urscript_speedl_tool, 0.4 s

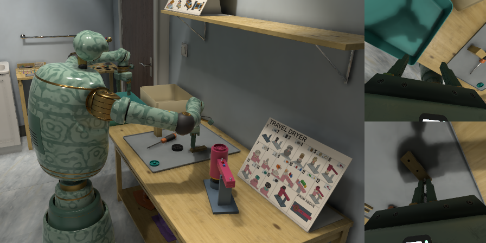R 79 749 1530, 0 100 0, 7 0 -100, 8. L -325 582 1869, 0 100 0, 74 0 -67, 80. Base. Camera 792, 1 38 93, 100 -3 0

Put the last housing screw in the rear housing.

speedl(in_tool([0.000, 0.002, -0.031, 0.00, 0.00, 0.00]), a=5) # right
rq_move(241) # right
speedl(in_tool([0.000, 0.000, 0.000, 0.00, 0.00, 0.00]), a=5) # left
rq_move(69) # left
set_base([0.000, 0.000, 0.000])
